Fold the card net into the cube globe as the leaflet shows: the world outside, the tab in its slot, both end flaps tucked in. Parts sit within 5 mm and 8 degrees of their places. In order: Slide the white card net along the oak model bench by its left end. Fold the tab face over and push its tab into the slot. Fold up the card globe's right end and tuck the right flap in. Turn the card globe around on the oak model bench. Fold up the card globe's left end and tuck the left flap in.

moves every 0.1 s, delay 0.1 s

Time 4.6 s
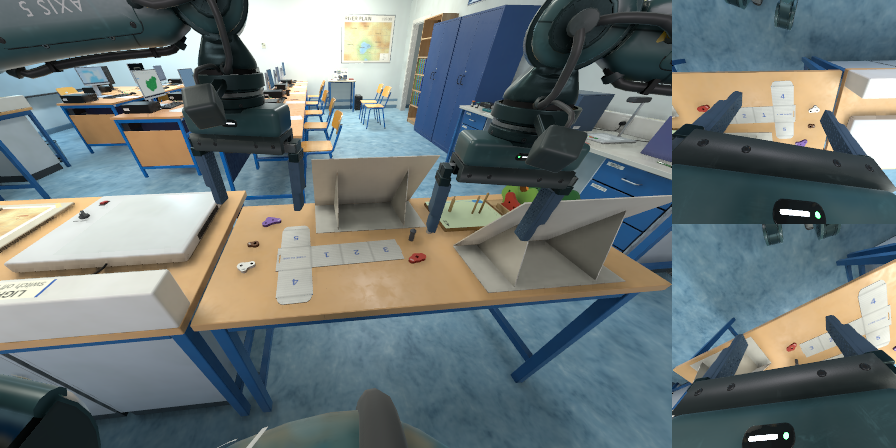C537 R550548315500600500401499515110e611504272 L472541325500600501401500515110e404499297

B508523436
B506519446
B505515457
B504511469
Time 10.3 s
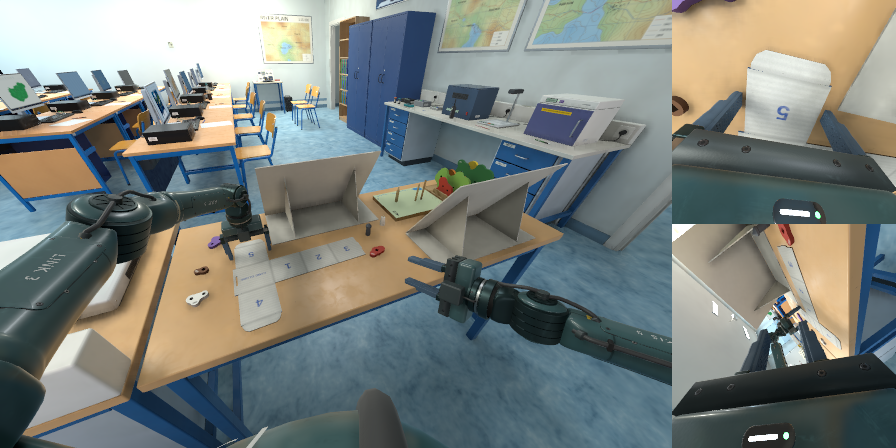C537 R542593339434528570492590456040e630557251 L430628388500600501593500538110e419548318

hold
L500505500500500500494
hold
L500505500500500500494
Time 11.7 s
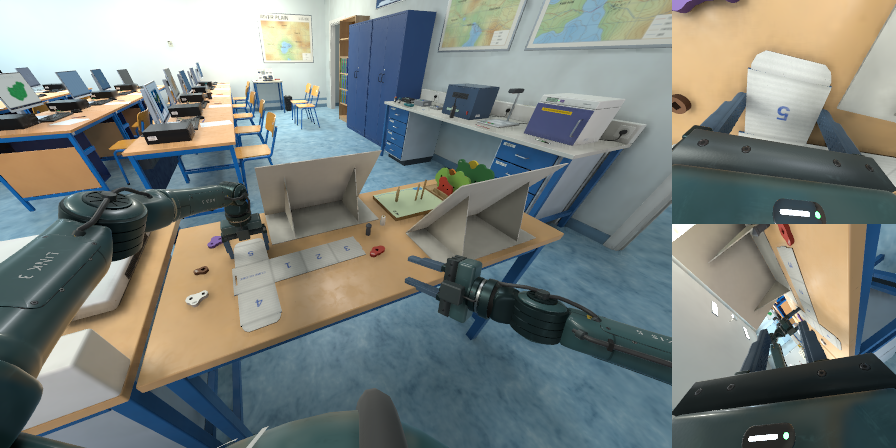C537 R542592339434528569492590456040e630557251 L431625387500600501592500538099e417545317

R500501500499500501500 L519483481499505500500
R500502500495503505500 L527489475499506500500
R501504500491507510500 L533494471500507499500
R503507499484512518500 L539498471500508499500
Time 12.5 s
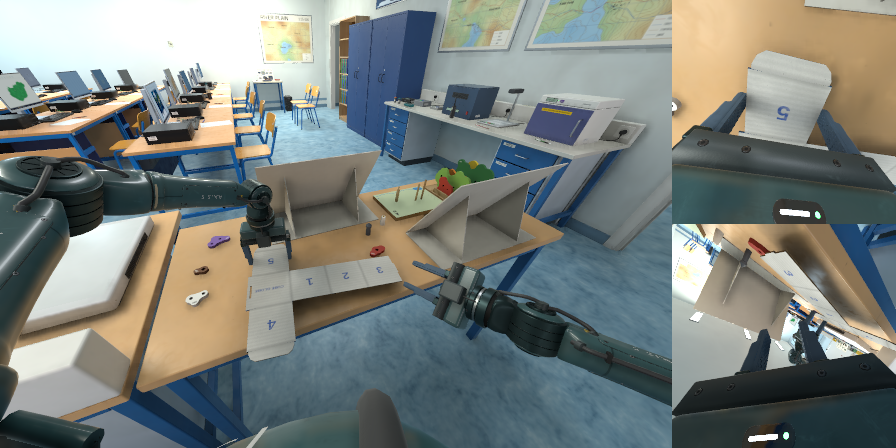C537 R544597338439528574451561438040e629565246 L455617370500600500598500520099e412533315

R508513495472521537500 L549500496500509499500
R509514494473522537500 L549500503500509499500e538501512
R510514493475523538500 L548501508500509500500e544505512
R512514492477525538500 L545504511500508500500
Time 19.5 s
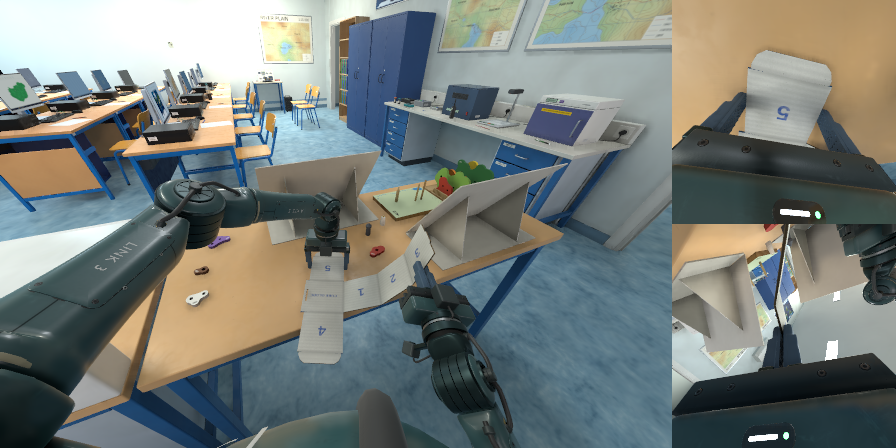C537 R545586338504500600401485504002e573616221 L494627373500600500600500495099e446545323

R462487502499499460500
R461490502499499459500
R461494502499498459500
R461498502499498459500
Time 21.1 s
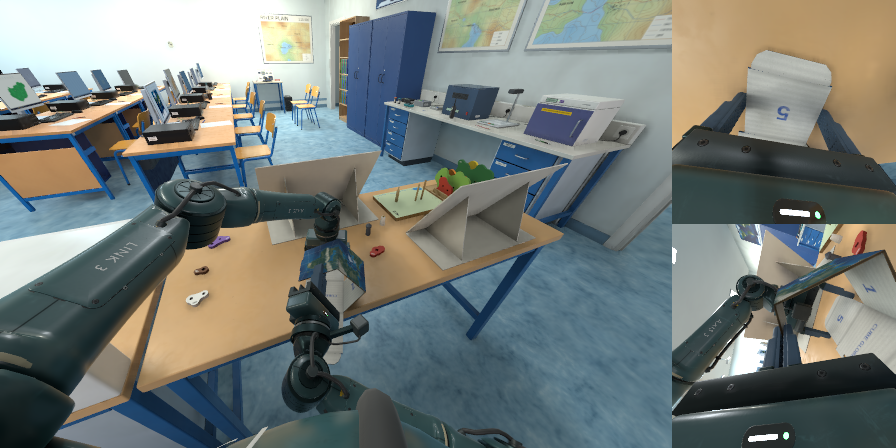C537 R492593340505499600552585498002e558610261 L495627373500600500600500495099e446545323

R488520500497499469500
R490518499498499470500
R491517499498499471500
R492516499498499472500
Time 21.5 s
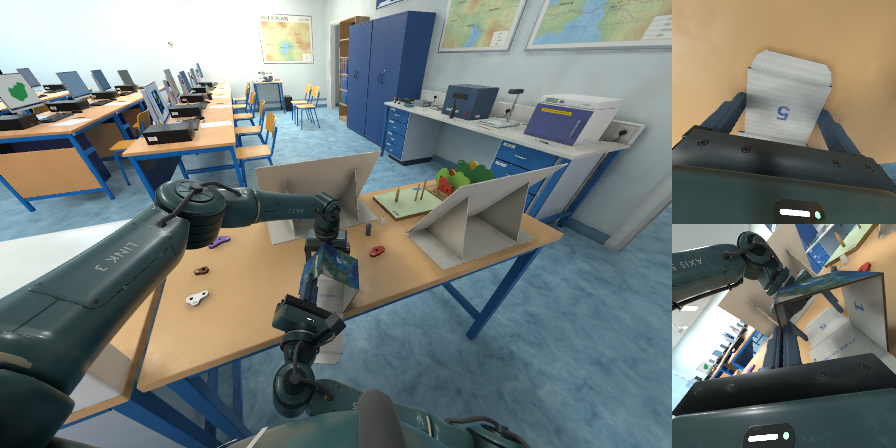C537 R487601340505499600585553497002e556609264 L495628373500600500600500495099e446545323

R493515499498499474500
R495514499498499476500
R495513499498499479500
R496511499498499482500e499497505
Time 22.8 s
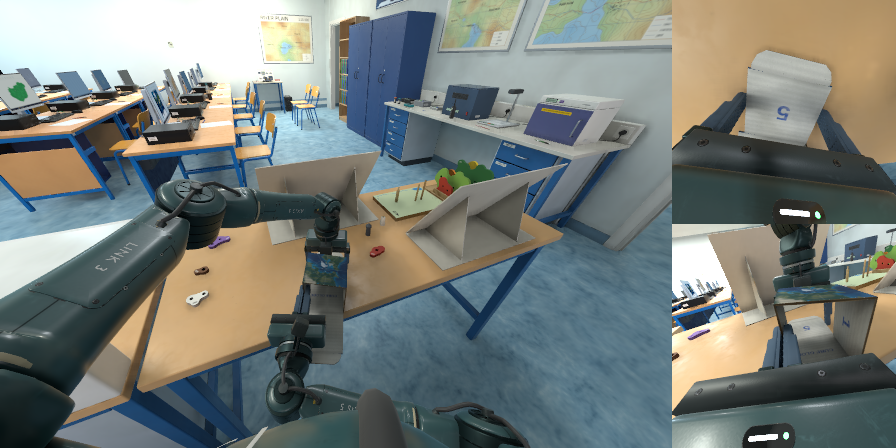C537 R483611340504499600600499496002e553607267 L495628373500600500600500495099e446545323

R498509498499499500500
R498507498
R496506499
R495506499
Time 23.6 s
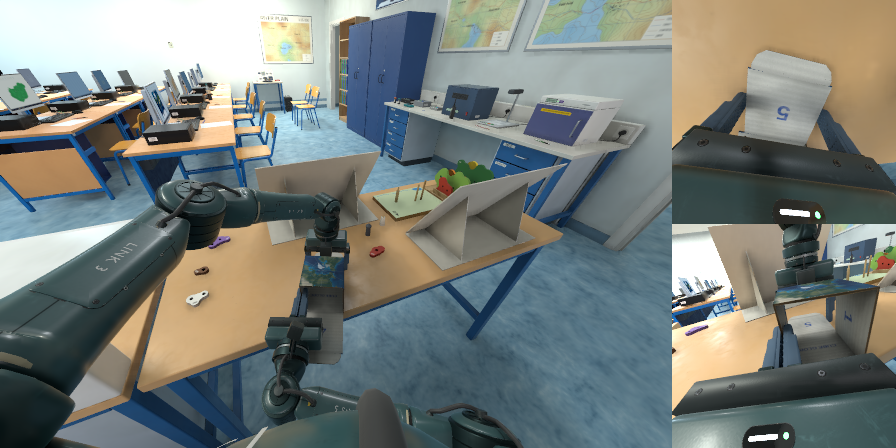C537 R481613341504499600600497496002e551607267 L494628373500600500600500495099e446545323

hold
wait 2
R498505499
R499505499 L500505500500500500511
hold
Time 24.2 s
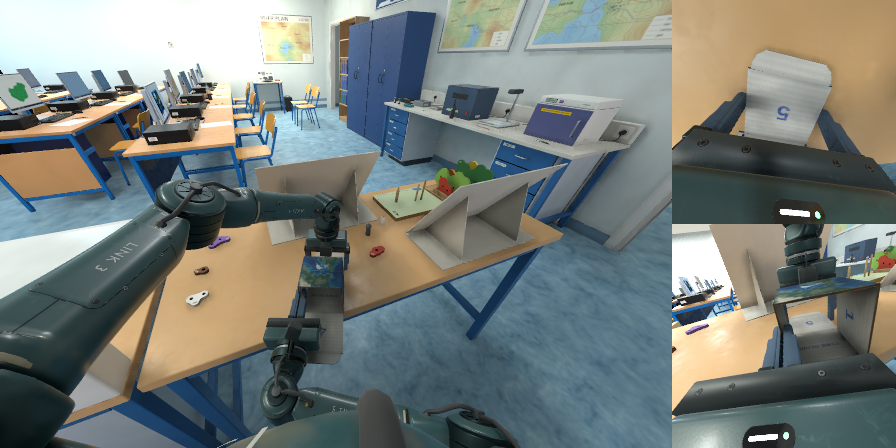C537 R480614341504499600600496496002e550607267 L494628373500600500600500495099e446545323

hold
hold
L501504499
R501505500 L500498498
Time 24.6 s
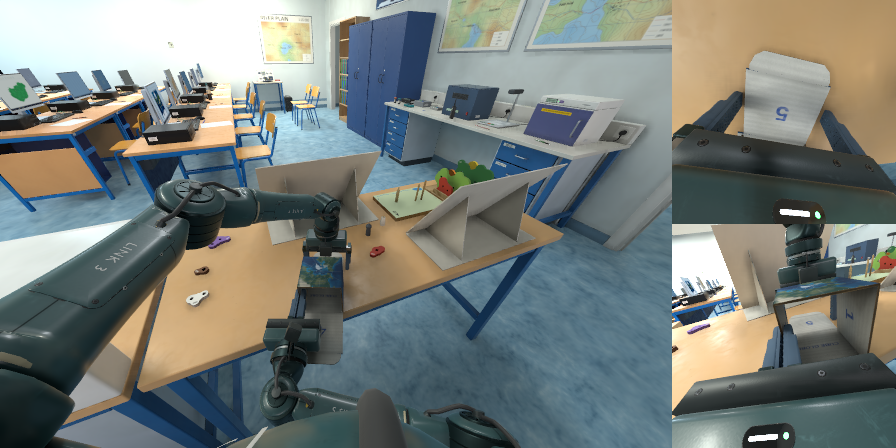C537 R480614340504498600600496496002e550607267 L494628373500600500600500495110e446545323

L499490495
L498478489
L498471482
L498474482
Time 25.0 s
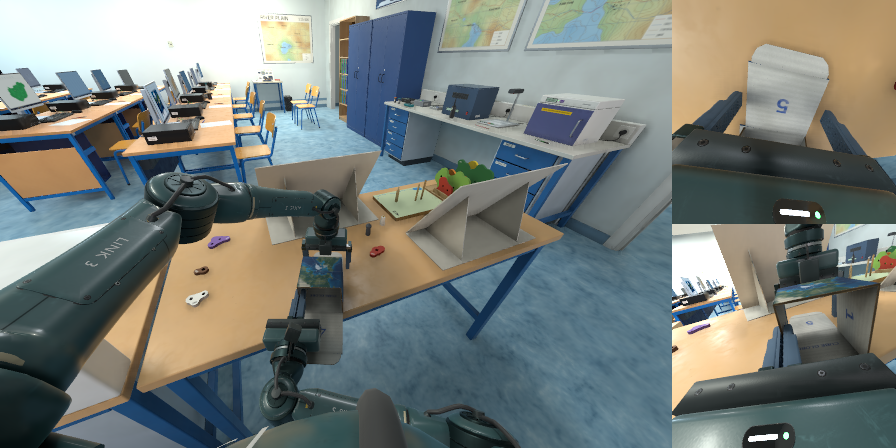C537 R480614340503498600600496496002e550607266 L494623371500600500600500495110e443541323

L498481486
L499490493
L500496497
hold
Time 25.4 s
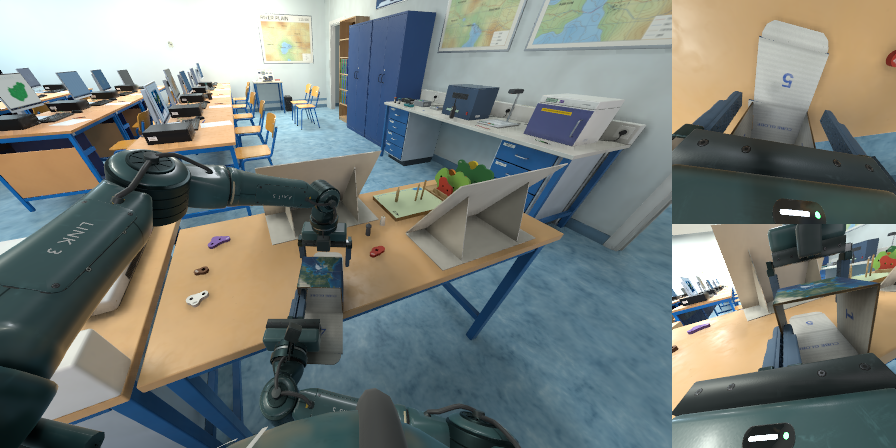C537 R480614340503498600600496497002e550607267 L494615365500600501600500495110e437534322

hold
hold
L498500498499500498500
L497499495499499496500
L497500492499499496500
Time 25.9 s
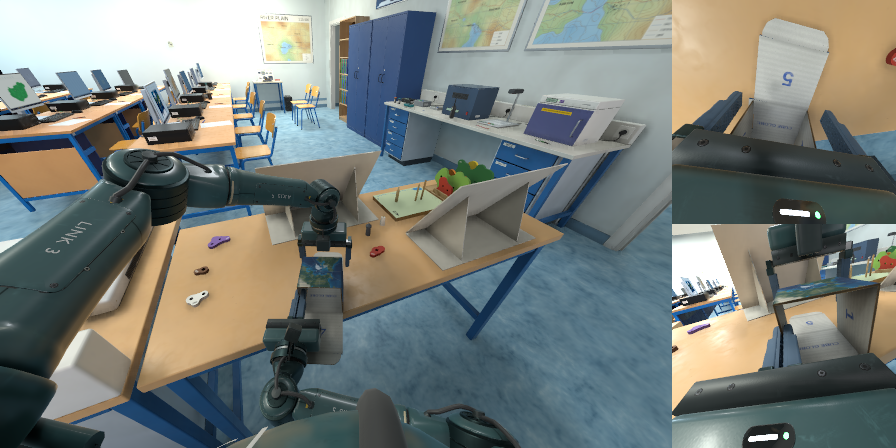C537 R480614340503498600600496497002e550607266 L493615364501600500600499495110e436534322

L499500490
L499500489
L499500489
L500501492
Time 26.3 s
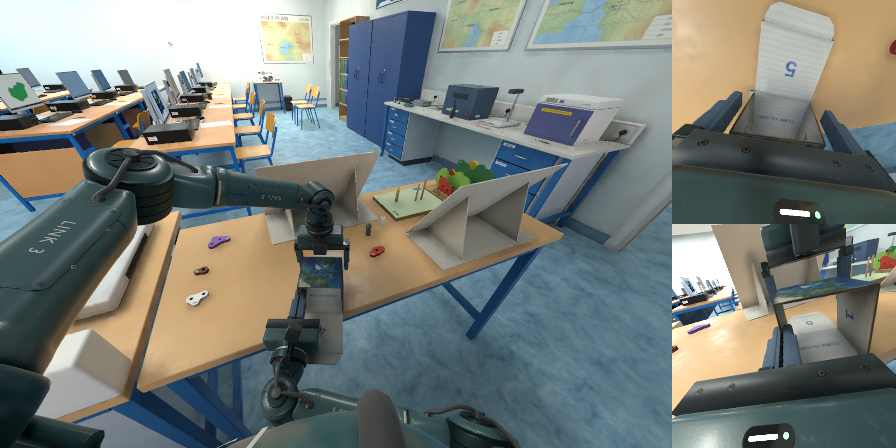C537 R480614340503498600600496497002e550607267 L493614360505600499600495496110e432533321

hold
hold
hold
L499500492
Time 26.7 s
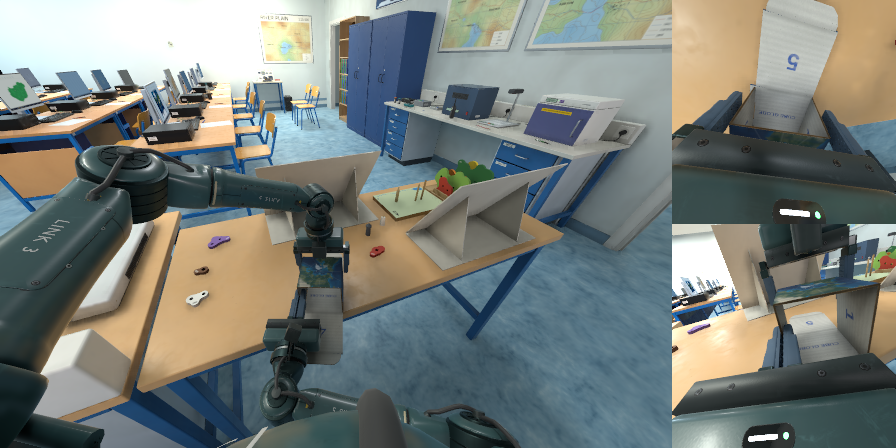C537 R480614340503498600600496497002e550607266 L493614358504600499600496496110e431532321

L499500483
L498500478500500503500
L498500479500500505500e502489499
L499500483
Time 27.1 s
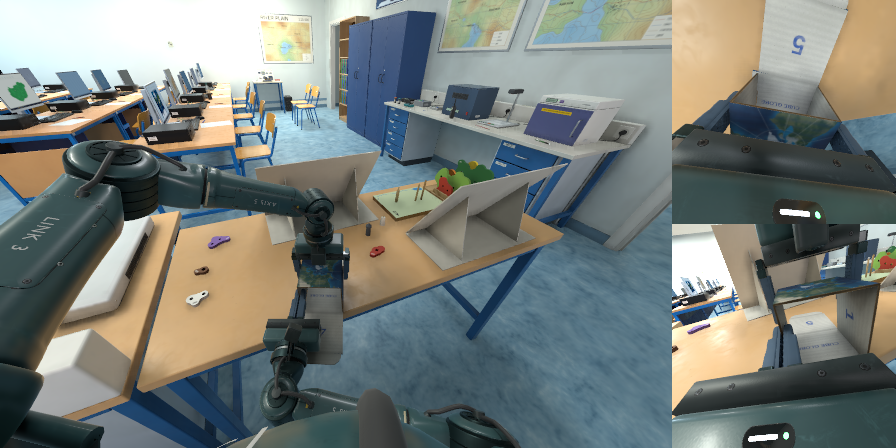C537 R480614340503498600600496496002e550607267 L492614351502600500600498496110e429531321

R501505500498500502524 L499500489500500501492
L499501495
hold
L500501499500500500492
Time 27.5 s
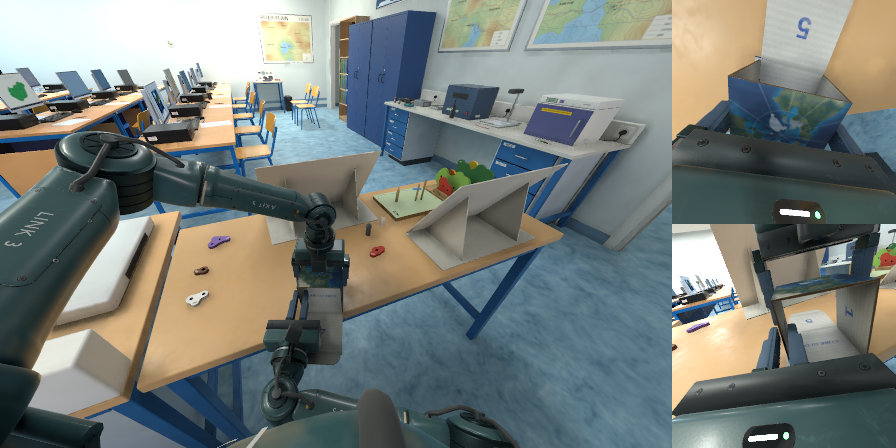C537 R480615340504500600600497496017e550607266 L492614347500600500600500496105e429528320

hold
hold
hold
L500501500500500500492
R500500499
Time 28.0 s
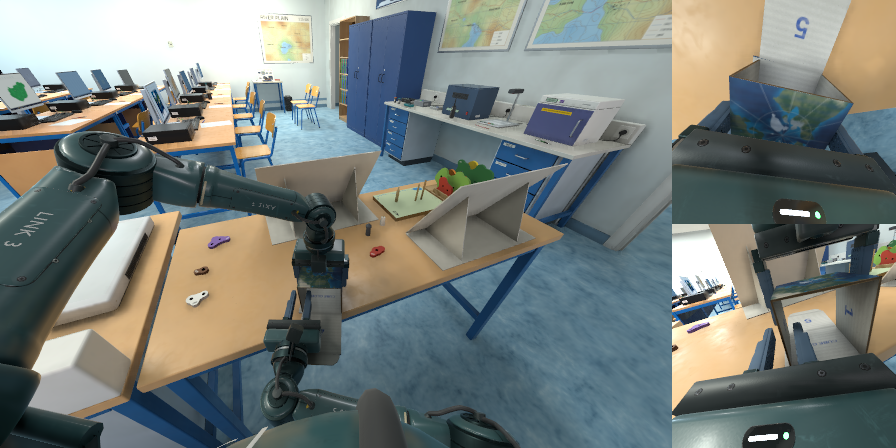C537 R480615340503500600600498497026e550607266 L492614347500600500600500496103e429528320

R500499496
R500498491
R502497484500499501500
R506496479500496501508
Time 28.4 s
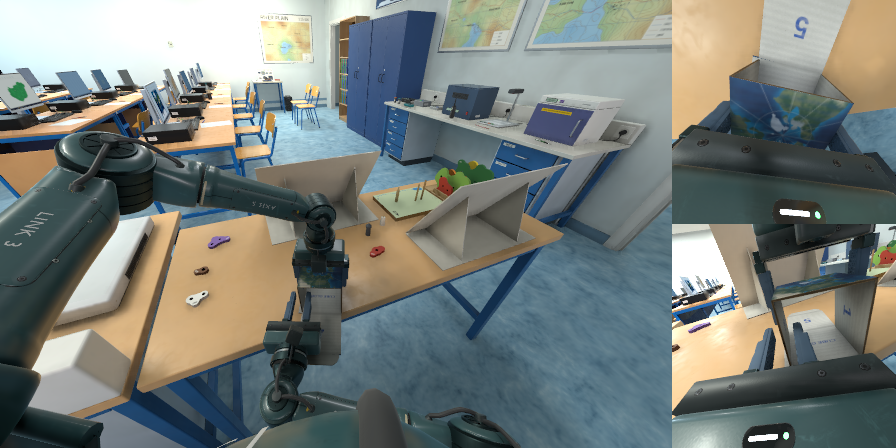C537 R480615338503500600600498497026e551608265 L492614347500600500600500496103e429528320

R513495478500488501500
R520495480500480501515
R527495482500473501500e579486506
R530494482501470500507e585473507
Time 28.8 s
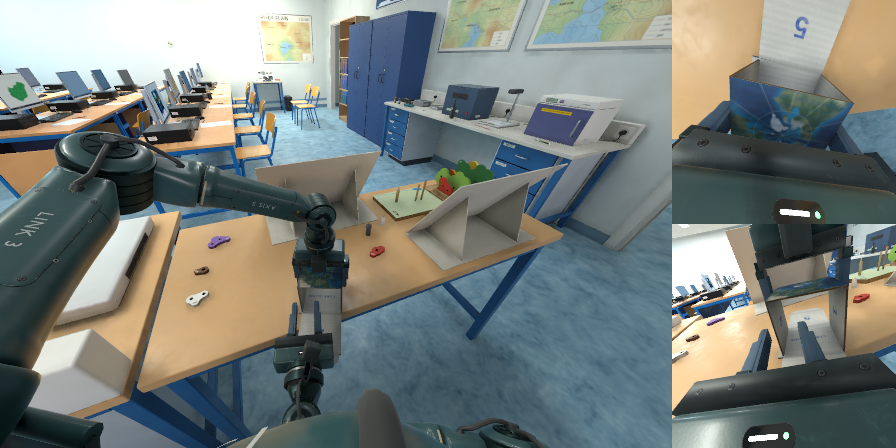C537 R485613329487500599599500513043e566609263 L492614347500600500600500496103e429528320

R531496483503470497500 L500502501
R529497484506471495503 L500504501
R526501485511473493500 L499506500500500500500
R523504487515475491500 L499507500
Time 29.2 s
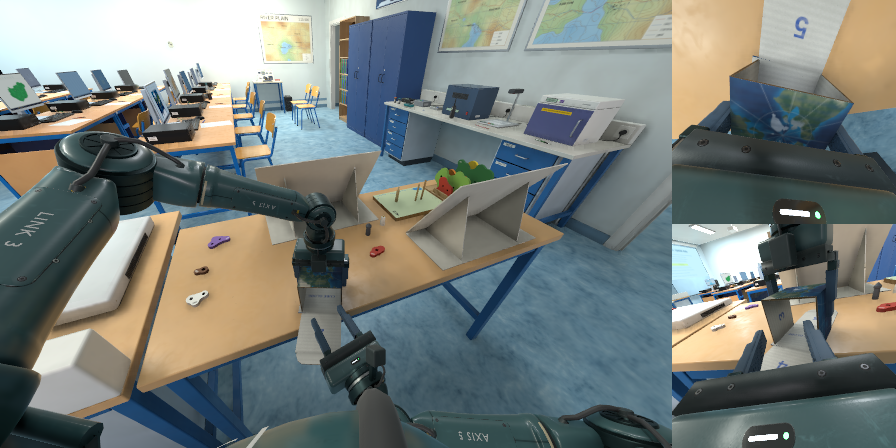C537 R497610322448498585585495552053e598595265 L492614347500600500600500496103e429528320

R521507488518477489500
R521507488519477488503e523466508
R522508486520477488500e518464514 L499507500
R522508486520477489500e512465517
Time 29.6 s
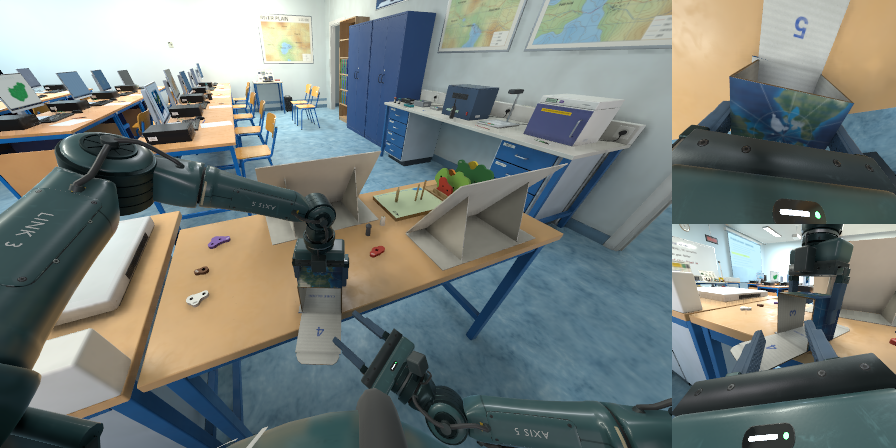C537 R507612316422490561561468573056e613582265 L492614347501600500600499496103e429528320

R522509486520477489500
R522508486519477489504
R521508486518477489500
R519508488517479490500
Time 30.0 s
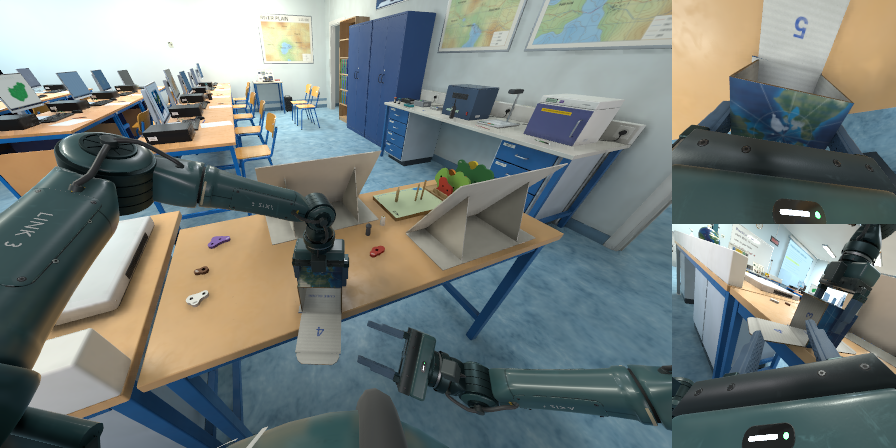C537 R516616310405492530529440575060e617568271 L492614347501600500600499496103e429528320

R514506491513485493500
R509504494508490496500
R504502497504495498500
R502501500502498499500
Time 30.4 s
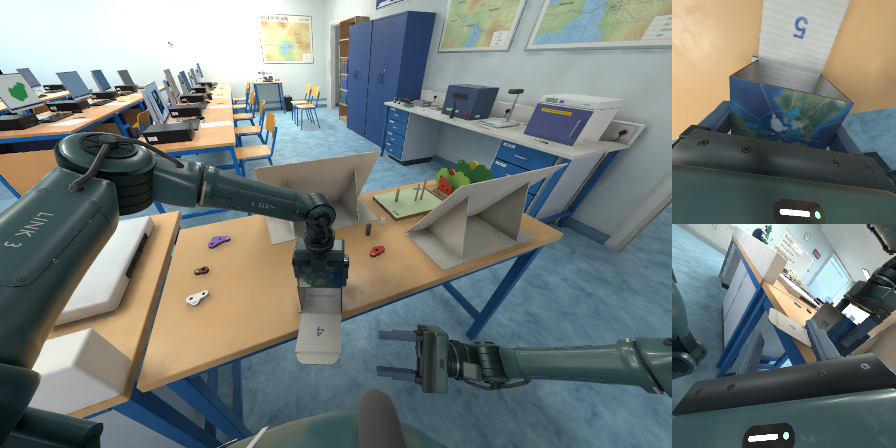C537 R523619306400500507505425566060e616561275 L492614347501600500600499496102e429528320

R500500501501499500500
R500500501
hold
hold
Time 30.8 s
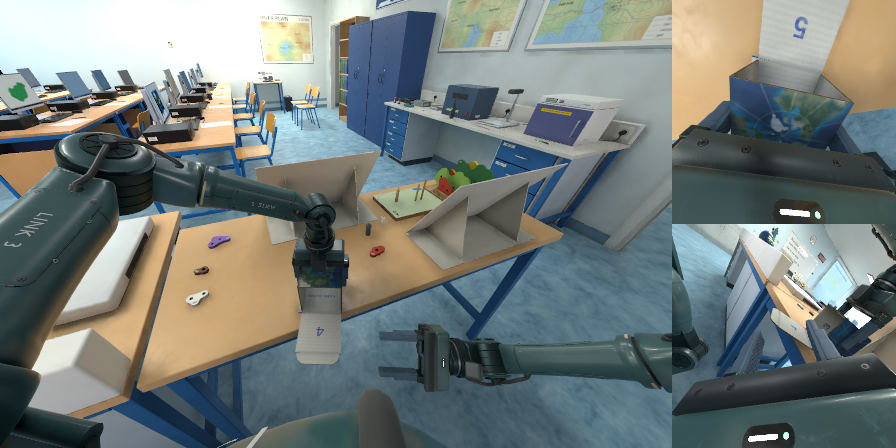C537 R523619306400500505503423564060e616560276 L492614347501600500600499496102e429528320

R497502501504500500492
R492504501509500500500
R486508500517499499500 L499507500
R481511500523499499492
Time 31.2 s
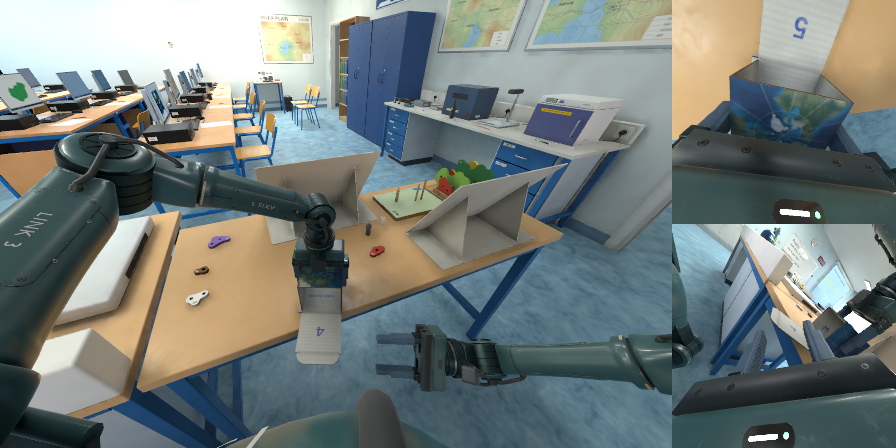C537 R521620306400500505503418557052e615562276 L492614347501600500600499496102e429528320

R477513501528499499500
R475513501530499499492
R475512501528499499500e484517506
R475510501523499499492e482511511
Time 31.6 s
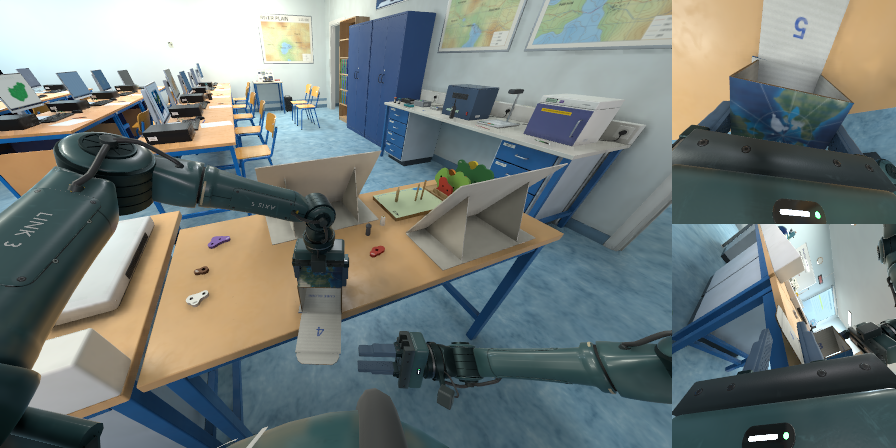C537 R511625306400500503501402520036e611570277 L492614347501600500600499496102e429528320

R474506501515499500500e483509511
R474504501508500500496e485509508
R475502501e486508507
R477500501e488507505
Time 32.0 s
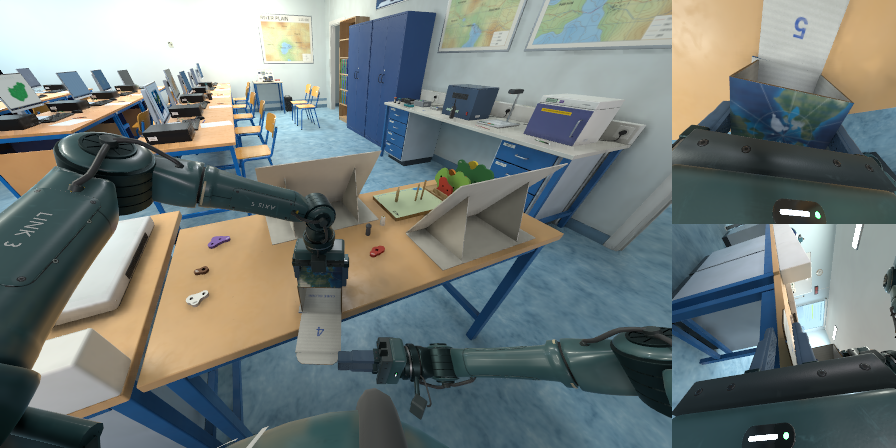C537 R501627306400500502500400501024e604574281 L492614347501600500600499496102e429528320

R483501501
R489501501
R494500501
hold
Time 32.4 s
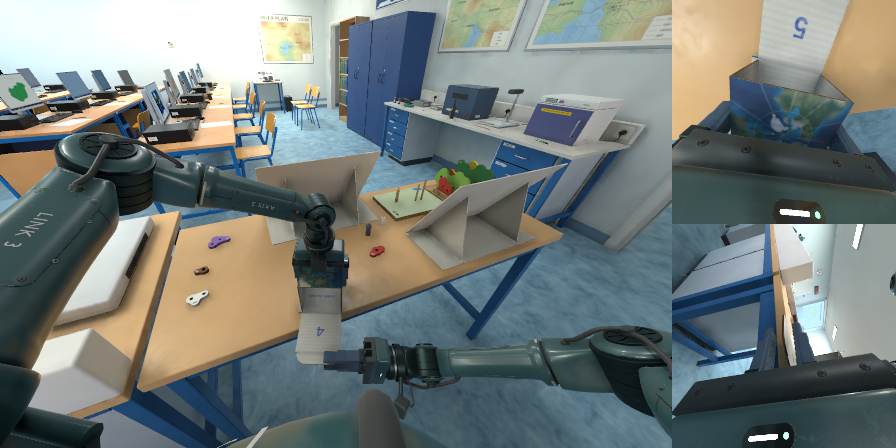C537 R494627306400500502500400501024e599577283 L492614347501600500600499496102e429528320

hold
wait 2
R501501501500500500492
L499507500
hold
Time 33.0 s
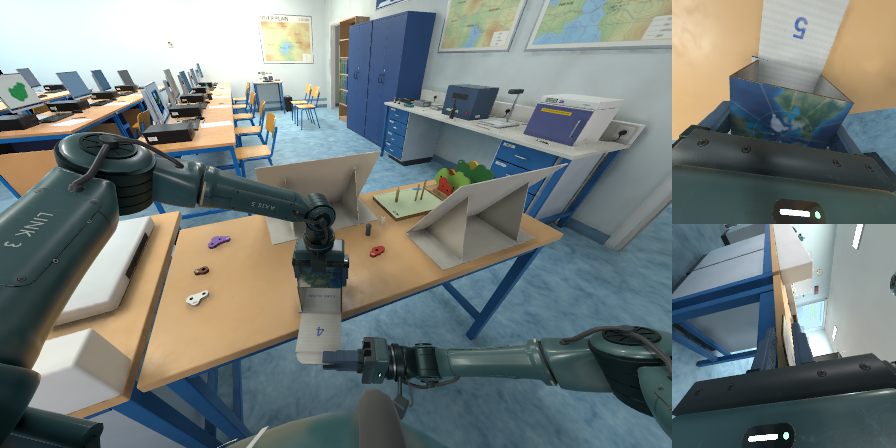C537 R494627306400500502500400501017e599577283 L492614347501600500600499496102e429528320

R500500500500500500493
hold
R500500501500500500497
hold
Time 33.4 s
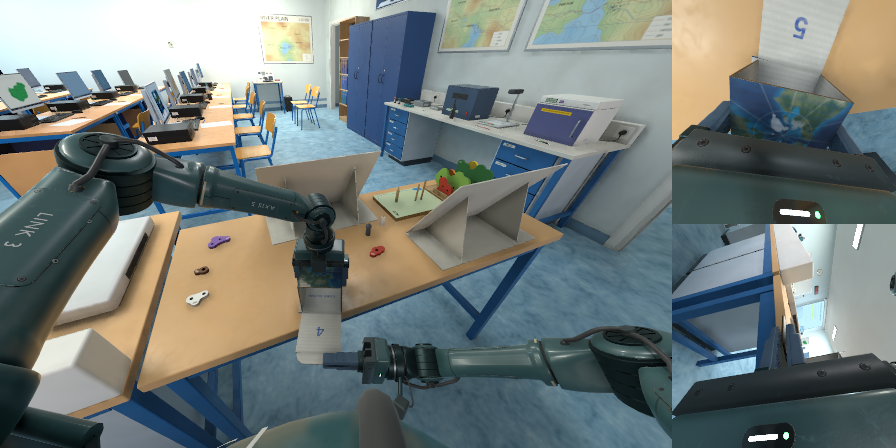C537 R494627306400500502500400501004e599577283 L492614348501600500600499496102e429528320

R500501501500500500497
hold
hold
R500500501498500500500
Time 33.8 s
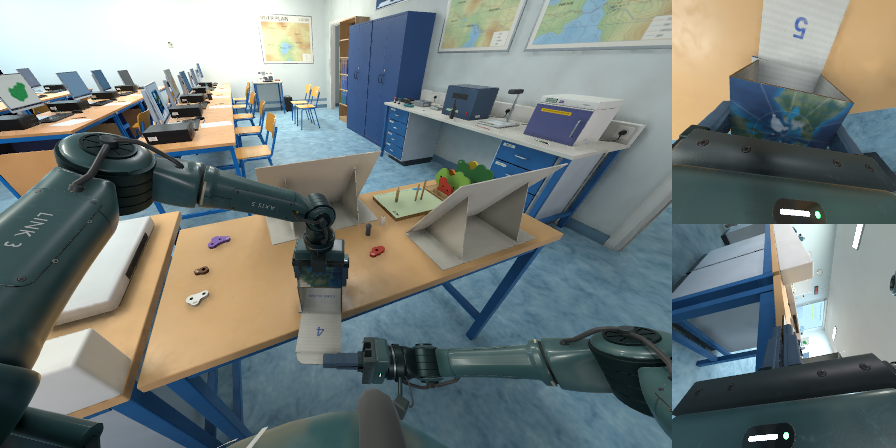C537 R494627306400500502500400500002e599577283 L492614348501600500600499496102e429528320

R500499501491500500500
R500498501481500500500
R500496502469500500500
R500495503458500500500
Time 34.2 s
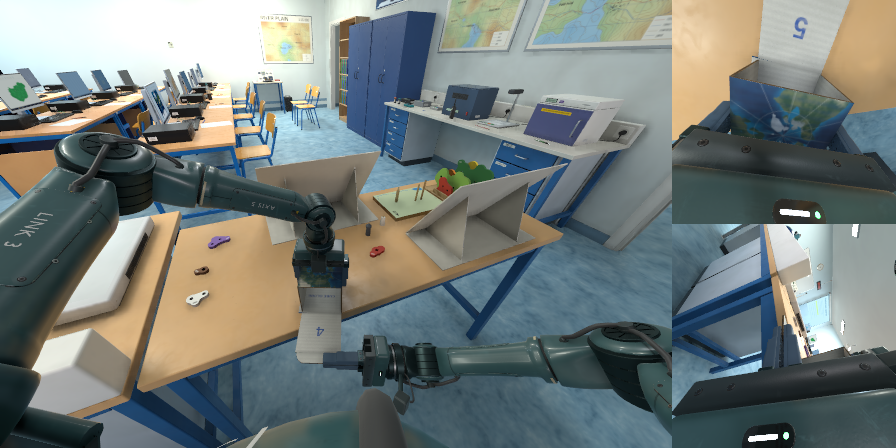C537 R494626306400500502501402519002e599576283 L492614348501600500600499496102e429528320

R500494504450500500500
R500495506446500500500
R500496507445500500500
R500497508445500500500e492487511
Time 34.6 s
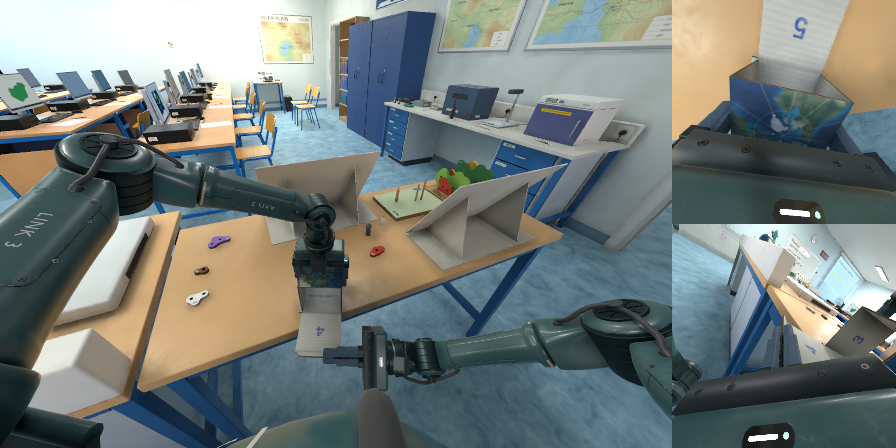C537 R494624307400499502502437578002e597570288 L492614348501600500600499496102e429528320

R500498508446500500500e494490508
R500499508449500500500e497495504
R500500508455500500500e496495504
R500501507462499499500e497497503
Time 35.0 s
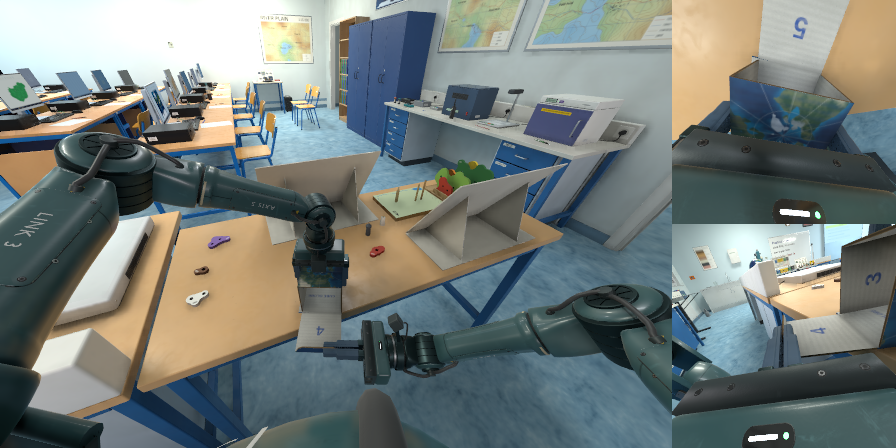C537 R494622310400499503503507600002e595566291 L492614348501600500600499496102e429528320

R500501505473499499500e499499501
R500502504484499499500e500501500
R500502502497500499500e500501500
R500502500509500499538e501502499
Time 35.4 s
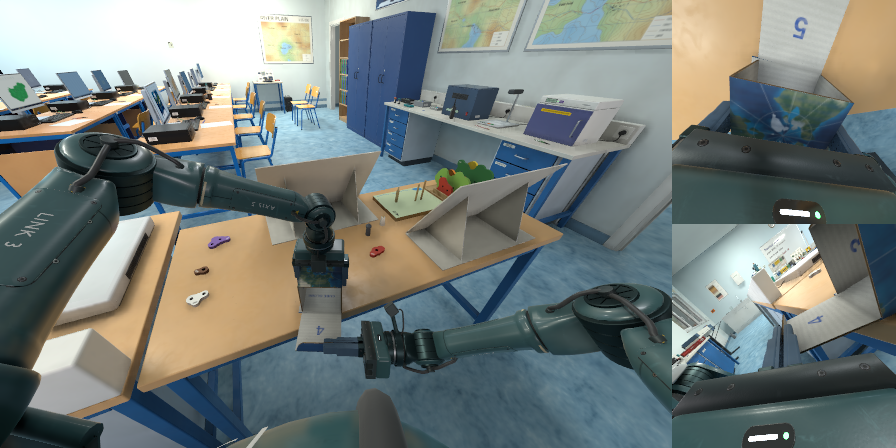C537 R494622311400499502502538592002e595566292 L492614348501600500600499497102e429528321

R499502498525499499500
R499502496538499499500
R499502495546500499500
R500503494547500499500
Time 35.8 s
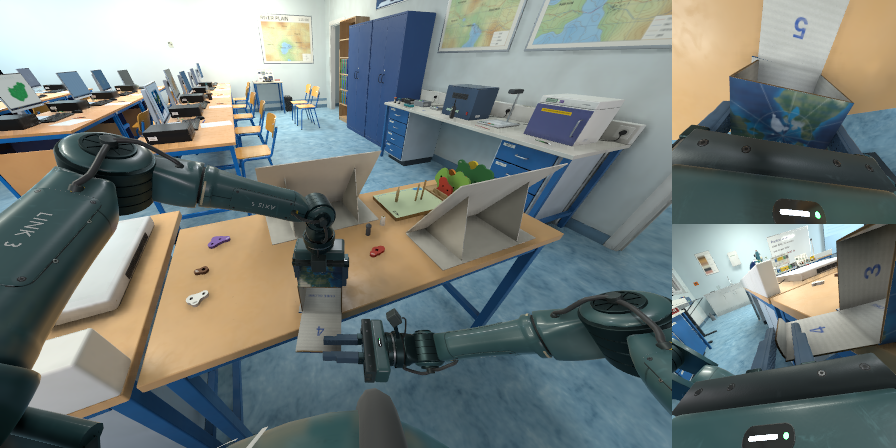C537 R494622310400500502502499600026e596568290 L492614348501600500600499496102e429528320

R500503495541500499500
R500504497532500500500
R500503498519500500500
R500502499508500500500
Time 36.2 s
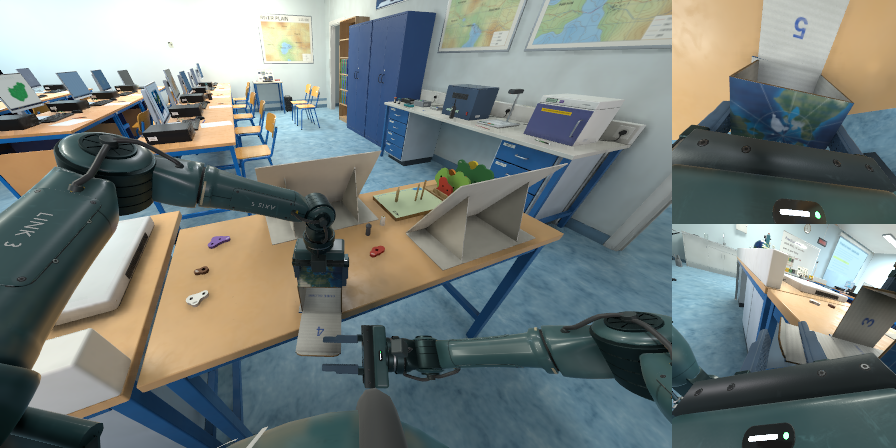C537 R494624308400500502502447585040e599573285 L492614348501600500600499496102e429528320

hold
hold
hold
R501501505517500499500
R501501510534500499500e498502500
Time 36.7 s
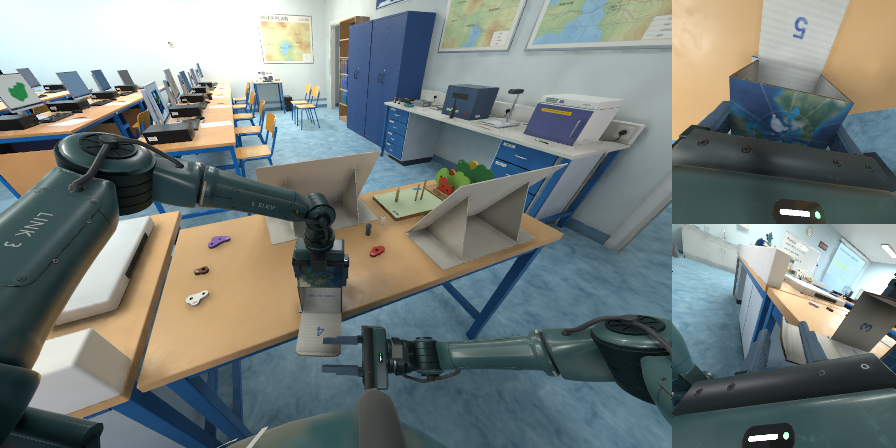C537 R494624308400500502502444583040e600573285 L492614348501600500600499496102e429528320

R501498511540500499500e498497503
R500491508537500500500e500494504
R500484505529500500500
R500479504521500499500e508487501
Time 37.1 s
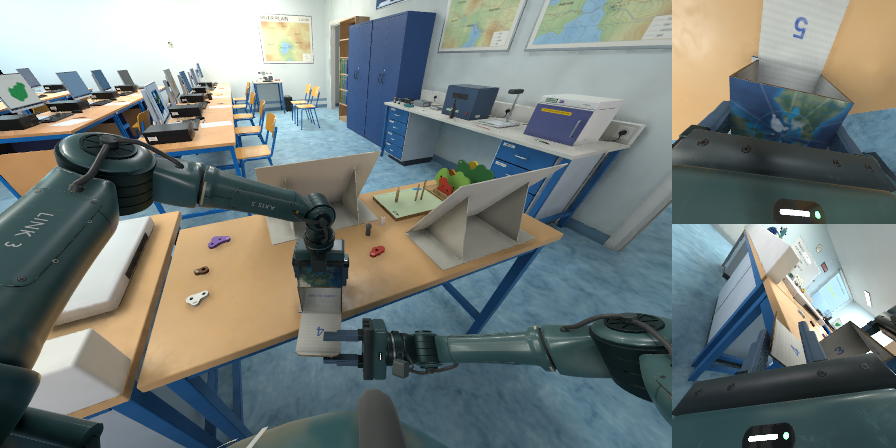C537 R494622311400500503501411546040e599573285 L492614348501600500600499496102e429528320

R500476505516500499500e506483504
R500476508513500500500e505482505
R501477511513500500500
R501478514514500500500
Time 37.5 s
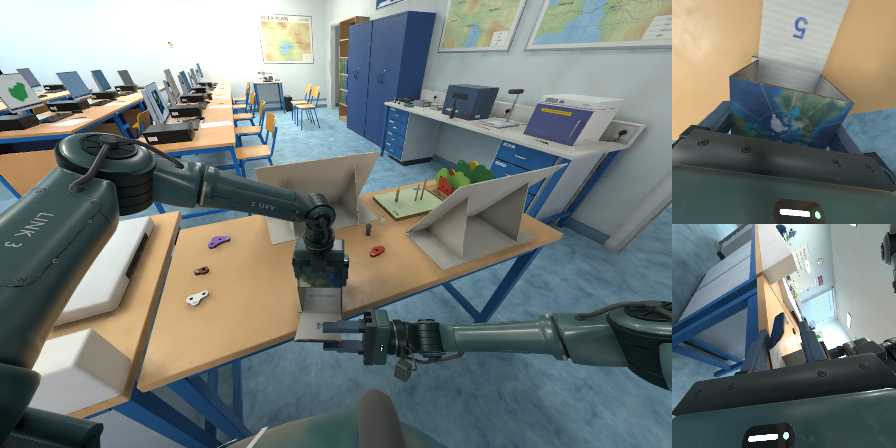C537 R494613313400500503500402521040e602567286 L492614348501600500600499496102e429528320

R501481516516500500500e500487505
R500485517517500500500e497487507
R500490518517500499500
R500495516515499499500
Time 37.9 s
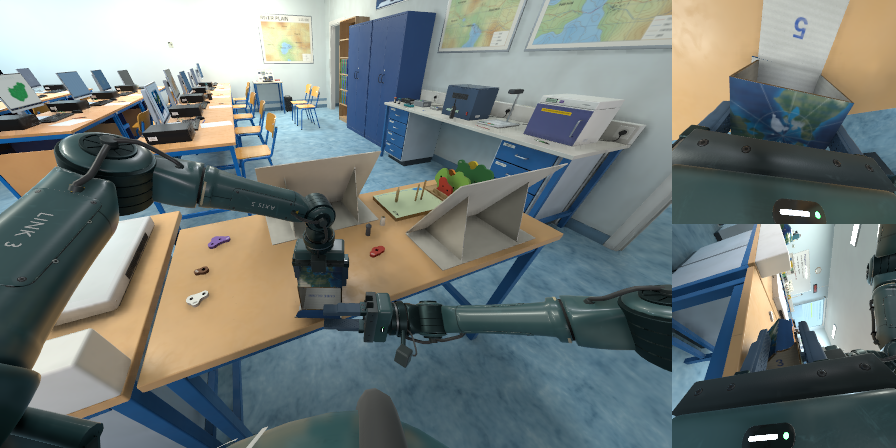C537 R495605319400500503500400499040e603561288 L492615348501600500600499496102e429528320

R500503512509500500500
R500510509
R500514506498500500500
R500513506496500500500
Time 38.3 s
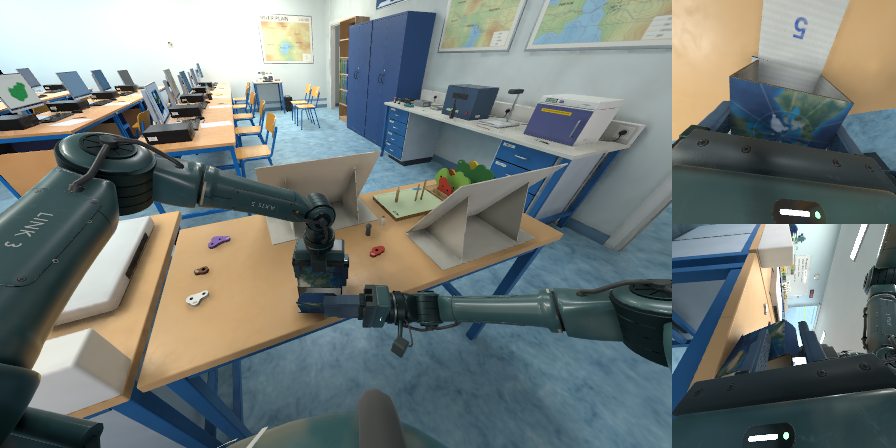C537 R495605324400500503499401484040e600562289 L492614348501600500600499496102e429528320

R500512506493500500500
R500509506490500500500
R501509506488500500500
R501507506488500500500
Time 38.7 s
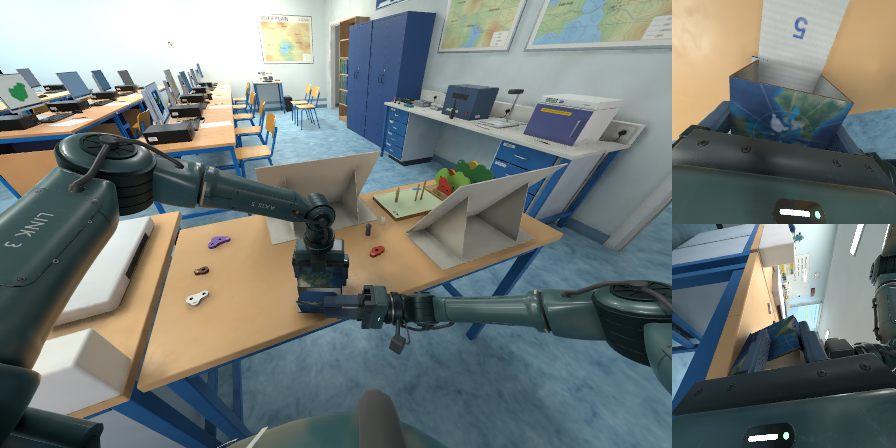C537 R495609326400500502500400493042e597563291 L492615348501600500600499496102e429528321

R501505508487501499500
R501504510486501499500
R501504510489500499500
R501504507
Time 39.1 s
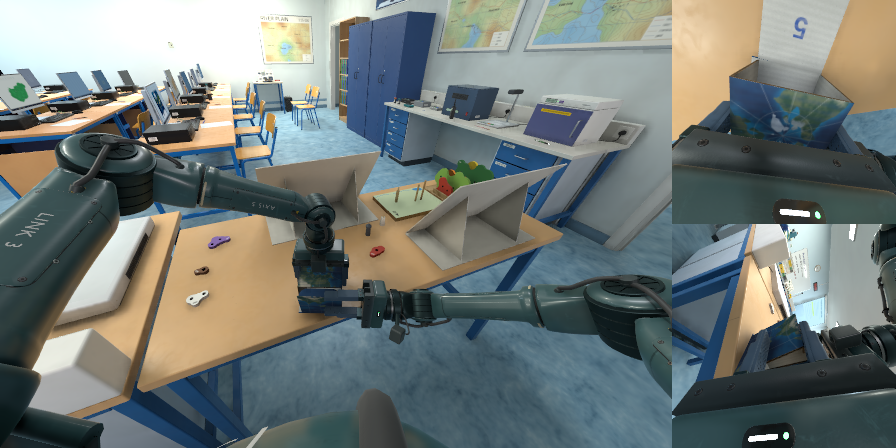C537 R495609329400499502501400510043e595562293 L492615348501600500600499496102e429529321

R501504505
R501503503499500499503
R501499503499501499500
R501494503498501499500
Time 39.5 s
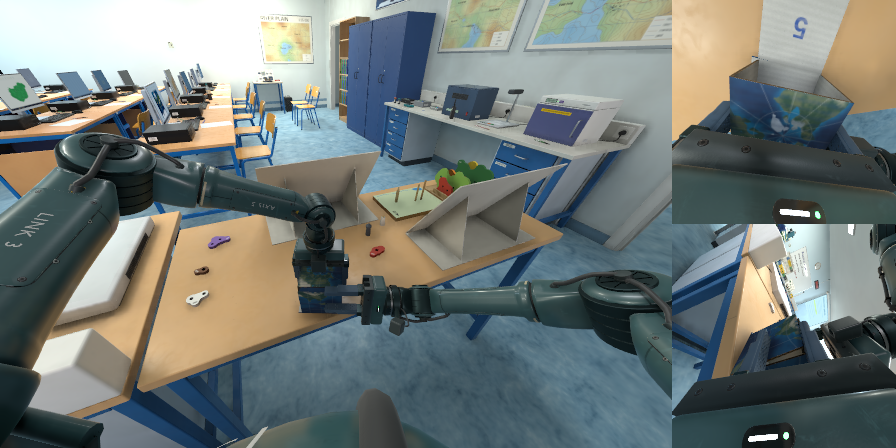C537 R495608331400499502501401514046e594561293 L492614348501600500600499496102e429528321

R500490502
R500490502
R500494504
R500498506
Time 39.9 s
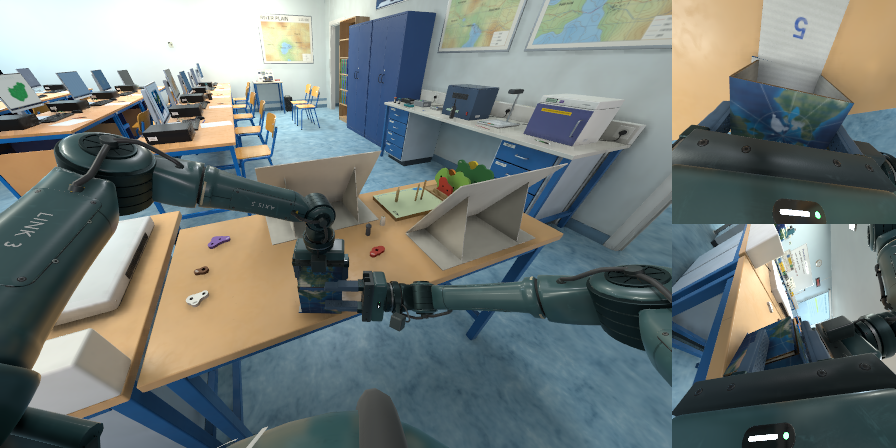C537 R495605331400500503500401516046e596559293 L492614348501600500600499496102e429528320

R500500507
R500500507499500500500
R500500507
hold
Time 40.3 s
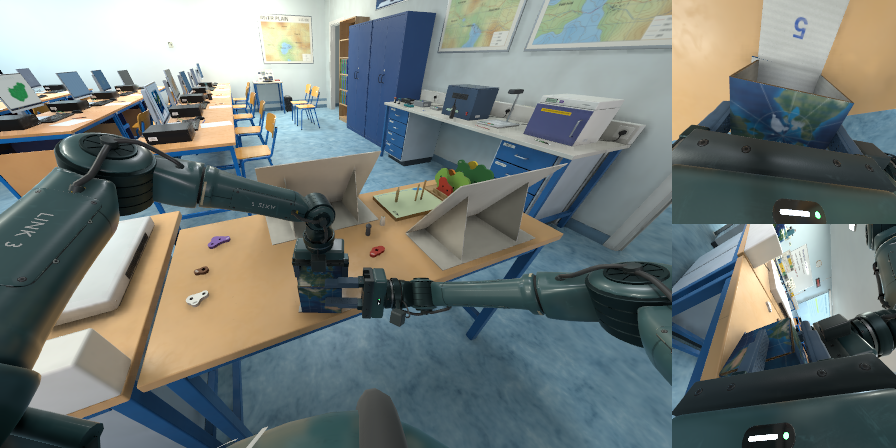C537 R495605333400500502500401517046e595558294 L492615348501600500600499497102e429529320

hold
R502500501500500500500
R506500497498500500500
R514501490494500500500
R522503482489500500506
